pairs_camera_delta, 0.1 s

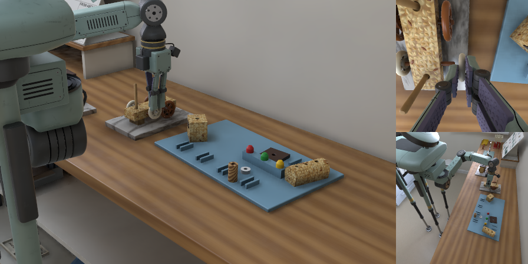R -116 -81 1512, 0 92 40, 69 30 -66, 9. Base. Camera 632, 1 -91 -41

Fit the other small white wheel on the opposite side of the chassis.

position x=-1 y=+12 z=+6 rotation rx=+0.1 ry=+0.0 rz=-0.1 grip=-1
